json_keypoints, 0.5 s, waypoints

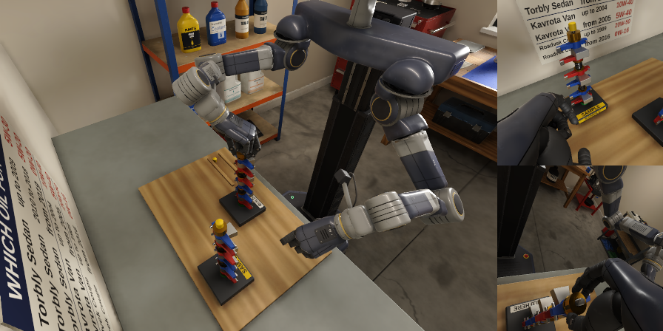R 459 9 287, 0 0 -100, -72 69 0, 26, tips 15 26 124, 24 66 126, 6 66 126, -10 40 64, -22 39 58. L 470 262 187, -8 -46 -88, -98 18 0, 23, tips 16 -20 106, 17 -73 107, 6 -44 74, -10 -41 66, -21 -39 60. Base. Camera 792 462 808, -43 -55 -72, -79 61 1
{"right": {"points": [459.5, 9.5, 406.6, 475.5, -6.8, 286.6, 442.6, 24.7, 286.6], "thumb": [14.8, 25.5, 124.4], "index": [23.9, 66.5, 125.6], "middle": [6.3, 65.6, 125.6], "ring": [-9.6, 39.8, 64.1], "little": [-21.5, 39.2, 58.0]}, "left": {"points": [480.4, 317.4, 292.6, 449.2, 265.7, 186.7, 491.5, 257.8, 186.8], "thumb": [16.4, -20.4, 106.3], "index": [16.7, -73.3, 107.3], "middle": [6.1, -43.6, 74.2], "ring": [-9.7, -40.5, 66.1], "little": [-21.1, -38.7, 59.8]}, "base": [0.0, 0.0, 0.000]}

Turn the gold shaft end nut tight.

{"right": {"points": [459.4, 9.0, 406.1, 459.8, -6.6, 286.1, 459.3, 23.9, 286.0], "thumb": [15.9, 34.5, 122.3], "index": [23.0, 61.9, 124.6], "middle": [6.3, 60.9, 124.0], "ring": [-9.5, 39.8, 59.0], "little": [-20.9, 39.5, 54.0]}, "left": {"points": [480.3, 317.3, 292.7, 449.0, 265.7, 186.8, 491.4, 257.8, 186.9], "thumb": [16.6, -20.2, 106.9], "index": [16.7, -73.4, 107.3], "middle": [6.1, -43.4, 73.8], "ring": [-9.8, -40.6, 66.1], "little": [-20.9, -38.6, 59.8]}}
